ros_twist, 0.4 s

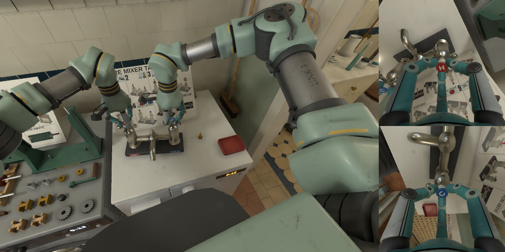R 526 -130 1022, 0 0 -100, 78 -63 0, 18, tips 0 -17 146, 15 9 146, -15 9 147. L 577 42 1023, 0 0 -100, 21 98 0, 18, tips 0 17 146, 15 -8 146, -15 -9 146. Base. Head -22 49. Camera 101 -30 1480, 61 -25 -75, -38 -93 0

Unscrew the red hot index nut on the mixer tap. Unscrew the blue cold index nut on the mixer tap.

right_twist: {linear: {x: -0.001, y: 0.000, z: 0.001}, angular: {x: 0.00, y: 0.00, z: 1.32}}
right_gripper: {position: 0.004}
right_thumb: {thumb_x: 0.000, thumb_y: 0.000, thumb_z: 0.000}
right_index: {index_x: 0.000, index_y: 0.000, index_z: 0.000}
right_middle: {middle_x: 0.000, middle_y: 0.000, middle_z: 0.000}
left_twist: {linear: {x: 0.000, y: -0.001, z: 0.000}, angular: {x: 0.01, y: 0.01, z: 1.33}}
left_gripper: {position: 0.003}
left_thumb: {thumb_x: 0.000, thumb_y: 0.000, thumb_z: 0.000}
left_index: {index_x: 0.000, index_y: 0.000, index_z: 0.000}
left_middle: {middle_x: 0.000, middle_y: 0.000, middle_z: 0.000}
cmd_vel: {linear: {x: 0.000, y: 0.000}, angular: {z: 0.000}}
head: {pan: 0.00, tilt: 0.00}
